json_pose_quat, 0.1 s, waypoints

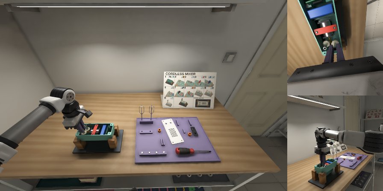R 679 212 147, 0 0 -100, -98 22 0, 10. Base. Camera 255 -21 637, 78 -19 -60, -24 -97 0
{"arm": {"position": [0.679, 0.212, 0.147], "rotation": [0.001, 0.626, -0.780, 0.002], "gripper": 0.010}, "base": [0.000, 0.000, 0.000]}

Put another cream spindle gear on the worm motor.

{"arm": {"position": [0.679, 0.212, 0.145], "gripper": 0.000}}
